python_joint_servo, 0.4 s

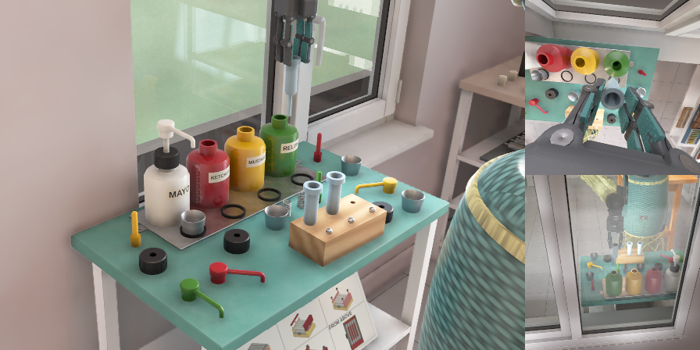R joints 135 23 45 75 -44 -83 33, 849 -159 307, -1 0 -100, 0 -100 0, 35. Torso joints 453. Camera -298 719 751, 72 -51 -46, -56 -83 5
arm.servo_j([2.360, 0.394, 0.794, 1.310, -0.766, -1.457, 0.570])
arm.gripper.move(0.035)
torso.move(0.453)

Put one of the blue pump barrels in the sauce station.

arm.servo_j([2.306, 0.354, 0.801, 1.190, -0.773, -1.480, 0.522])
arm.gripper.move(0.030)
torso.move(0.454)
